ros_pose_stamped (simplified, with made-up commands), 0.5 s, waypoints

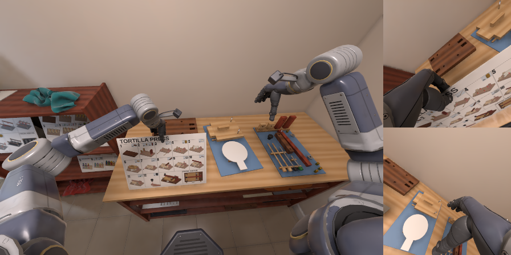R 504 -338 415, 0 0 -100, 100 0 0, 96, tips 15 -12 123, 21 106 124, 4 106 125, -13 107 122, -28 104 102. L 511 96 255, -26 0 -96, -96 1 26, 0, tips 15 -40 124, 21 -52 126, 6 -52 125, -10 -43 56, -22 -42 51. Base. Camera 115 -8 732, 69 -6 -72, -9 -100 0
right_pose: {position: {x: 0.5044, y: -0.3379, z: 0.4152}, orientation: {x: -0.707, y: -0.707, z: 0.000, w: 0.002}}
right_gripper: {position: 0.0960}
right_thumb: {thumb_x: 0.0149, thumb_y: -0.0120, thumb_z: 0.1231}
right_index: {index_x: 0.0211, index_y: 0.1056, index_z: 0.1242}
right_middle: {middle_x: 0.0039, middle_y: 0.1063, middle_z: 0.1253}
right_ring: {ring_x: -0.0126, ring_y: 0.1067, ring_z: 0.1216}
right_little: {little_x: -0.0281, little_y: 0.1044, little_z: 0.1022}
left_pose: {position: {x: 0.5112, y: 0.0958, z: 0.2553}, orientation: {x: 0.698, y: -0.704, z: -0.093, w: 0.095}}
left_gripper: {position: 0.0000}
left_thumb: {thumb_x: 0.0149, thumb_y: -0.0404, thumb_z: 0.1238}
left_index: {index_x: 0.0213, index_y: -0.0523, index_z: 0.1255}
left_middle: {middle_x: 0.0062, middle_y: -0.0523, middle_z: 0.1251}
left_ring: {ring_x: -0.0103, ring_y: -0.0432, ring_z: 0.0556}
left_little: {little_x: -0.0221, little_y: -0.0422, little_z: 0.0507}
base: {forward: 0.0000, left: 0.0000, turn_left: 0.000}

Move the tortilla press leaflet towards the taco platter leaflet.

right_pose: {position: {x: 0.5042, y: -0.3379, z: 0.4153}, orientation: {x: -0.707, y: -0.707, z: 0.000, w: 0.001}}
left_pose: {position: {x: 0.4806, y: 0.0959, z: 0.2693}, orientation: {x: 0.698, y: -0.704, z: -0.093, w: 0.095}}
left_thumb: {thumb_x: 0.0195, thumb_y: -0.0712, thumb_z: 0.1082}
left_index: {index_x: 0.0194, index_y: -0.0348, index_z: 0.1175}
left_middle: {middle_x: 0.0050, middle_y: -0.0376, middle_z: 0.1160}
left_ring: {ring_x: -0.0106, ring_y: -0.0437, ring_z: 0.0553}
left_little: {little_x: -0.0216, little_y: -0.0417, little_z: 0.0510}
base: {forward: 0.0001, left: -0.0001, turn_left: 0.000}
